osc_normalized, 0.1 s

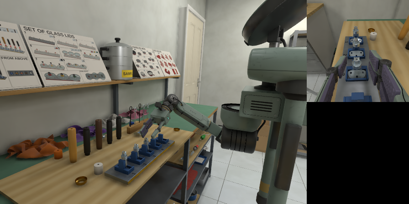R 595 6 119, 3 89 -46, 100 -4 0, 46. Base. Camera 190 706 427, 47 -86 -19, -87 -49 3

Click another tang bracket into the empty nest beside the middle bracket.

[0.053, -0.017, 0.046, -0.068, 0.003, -0.179, 0.23, 0.000, 0.000, 0.000]
